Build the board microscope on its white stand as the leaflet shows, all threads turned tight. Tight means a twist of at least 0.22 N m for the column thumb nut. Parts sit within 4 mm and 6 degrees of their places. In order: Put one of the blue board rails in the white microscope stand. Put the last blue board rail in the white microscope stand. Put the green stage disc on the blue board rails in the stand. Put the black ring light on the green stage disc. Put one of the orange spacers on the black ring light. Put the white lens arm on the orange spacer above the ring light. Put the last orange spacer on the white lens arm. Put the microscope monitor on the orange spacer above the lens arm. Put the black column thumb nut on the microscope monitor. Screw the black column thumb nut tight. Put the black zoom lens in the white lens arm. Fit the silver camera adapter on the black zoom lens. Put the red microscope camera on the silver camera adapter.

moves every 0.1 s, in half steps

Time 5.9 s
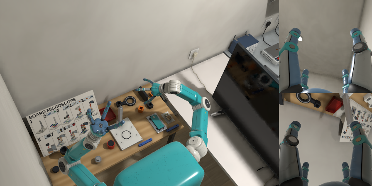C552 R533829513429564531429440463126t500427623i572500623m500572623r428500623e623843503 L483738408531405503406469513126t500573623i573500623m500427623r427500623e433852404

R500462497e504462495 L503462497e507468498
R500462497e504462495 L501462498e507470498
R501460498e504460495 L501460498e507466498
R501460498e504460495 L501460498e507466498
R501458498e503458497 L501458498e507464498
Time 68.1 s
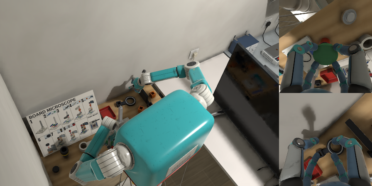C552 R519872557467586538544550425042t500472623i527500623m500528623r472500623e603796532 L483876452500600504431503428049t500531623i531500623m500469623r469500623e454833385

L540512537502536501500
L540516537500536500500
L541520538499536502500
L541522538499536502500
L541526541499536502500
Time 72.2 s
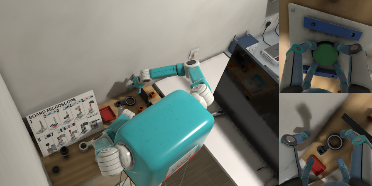C552 R520870555473591530535539415089t500448623i551500623m500551623r449500623e602795533 L506903480498600499400498497055t500534623i534500623m500466623r466500623e477824420

R493484489475526496500i505500500 Lt500507500i507500500m500493500r493500500
R492490488478528495500 L498482499
R492494488479528494500 L495462496500498500500
R489496491481530492500 L481440485503492500500
R486500492482530493500 L464422474506484499500
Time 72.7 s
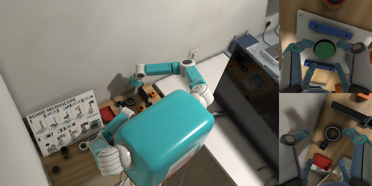C552 R517868552485597517511519402094t500446623i554500623m500553623r447500623e594794533 L504893478499600500400499493067t500540623i540500623m500460623r460500623e471824418

R488504490483530492500 L450414470508480499500
R491506492482530491500 L445410473508478499500
R492508494482528491500 L441408481507478498500
R494510495483526489500 L440408488506478499500
R495508496488522490500 L438410494506478499500
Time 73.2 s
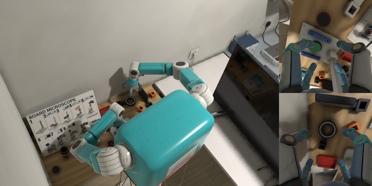C552 R515871550497600503486503401094t500446623i554500623m500553623r447500623e584797531 L488869473499600508404501473067t500540623i540500623m500460623r460500623e452822409

R500504497491514492500 L438412501506480499500
R501500498494508498500 L437412508506480499500
L435414514506480499500
R501498498500500500500 L432416517506482499500e454450506
L434418521504482501500e447434511
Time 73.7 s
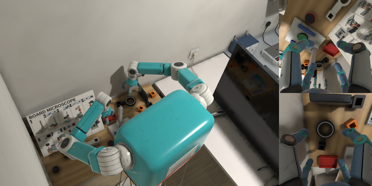C552 R515872550499600500481500402094t500446623i554500623m500553623r447500623e581797530 L472848476498599513410504457067t500540623i540500623m500460623r460500623e440813408

L433420526503482500500e449424515
L434422531504484498500e462434513
L434422534506484499500
L433424536504482501500
L433428541504482501500e479432519
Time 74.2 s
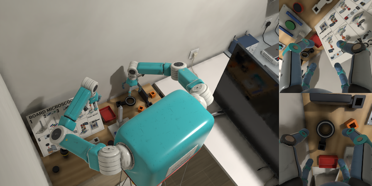C552 R515872550499600500481500402094t500446623i554500623m500553623r447500623e581797530 L453826485496599517418506443067t500540623i540500623m500460623r460500623e431795412

L432430546506484502500e482428522
L434434550506484502500
L437440549507482501500
L453458542509484502500
L473480530509486505500
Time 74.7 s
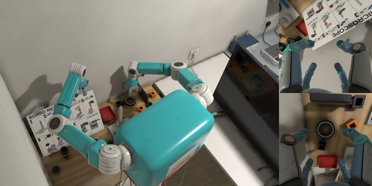C552 R515872550499600500481500402094t500446623i554500623m500553623r447500623e581797530 L436810499492597522429510431067t500540623i540500623m500460623r460500623e430781418

L489494514
L497498503
hold
hold
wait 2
L503496497500498500500
